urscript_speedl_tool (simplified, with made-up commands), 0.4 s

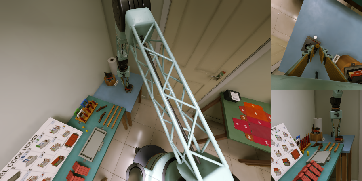R -119 856 682, 0 100 -1, -100 0 3, 25. Camera 944, 0 82 57, 100 0 0

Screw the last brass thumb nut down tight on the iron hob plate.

speedl(in_tool([0.062, 0.009, 0.000, 0.00, 0.00, 0.00]), a=5)
rq_move(218)
